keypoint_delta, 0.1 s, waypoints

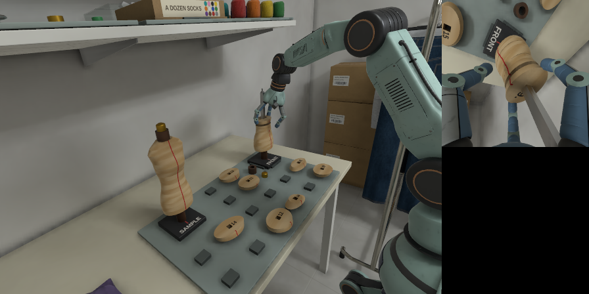R 174 340 989, -24 95 21, -73 -32 60, 90, tips 0 -49 147, 50 23 147, -50 22 147. Base. Camera 569, -4 41 91, 99 10 0

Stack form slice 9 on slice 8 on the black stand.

R500508500510505492490495508t500487500i504506500m495507501 B500500500
